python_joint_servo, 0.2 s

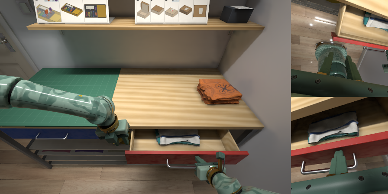R joints 23 58 -76 112 -12 -56 115, 390 -260 729, 74 10 -66, 7 -100 -7, 0. L joints 102 33 -120 114 101 -60 97, 401 100 880, -2 -20 -98, 0 -98 20, 32. Torso joints 330. Base. Head 0 43. Camera 151 0 1371, 73 0 -68, 0 -100 0
right.servo_j([0.395, 1.014, -1.328, 1.957, -0.214, -0.976, 2.000])
right.gripper.move(0.000)
left.servo_j([1.781, 0.578, -2.101, 1.996, 1.766, -1.055, 1.685])
left.gripper.move(0.032)
torso.move(0.330)
base.move(0.000, 0.000, 0.000)
head.move(0.001, 0.750)

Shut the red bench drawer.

right.servo_j([0.419, 0.970, -1.309, 1.899, -0.222, -0.963, 1.985])
left.servo_j([1.780, 0.578, -2.100, 1.995, 1.767, -1.055, 1.683])
head.move(0.002, 0.751)
